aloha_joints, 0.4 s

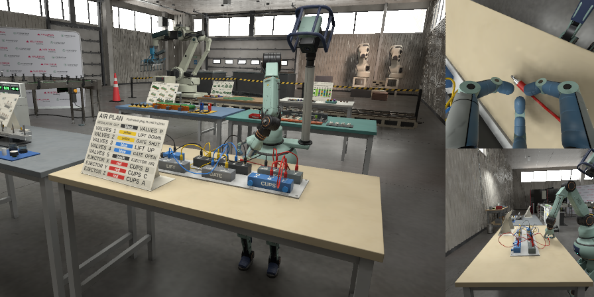R joints -16 16 131 -50 50 -29, 312 -46 26, -3 -58 -82, 5 81 -58, 18, tips 0 -19 131, 14 8 129, -13 8 129. Torso joints 218. Base. Camera 1882 532 510, -88 -39 -25, -41 91 3
[-0.277, 0.280, 2.280, -0.875, 0.867, -0.502, 0.12, 0.000, -0.019, 0.131, 0.014, 0.008, 0.129, -0.013, 0.008, 0.129, 0.218, 0.000, 0.000, 0.000]

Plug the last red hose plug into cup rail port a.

[-0.260, 0.294, 2.287, -0.900, 0.846, -0.487, 0.19, 0.000, -0.021, 0.133, 0.018, 0.011, 0.133, -0.018, 0.011, 0.133, 0.218, 0.000, 0.000, 0.000]
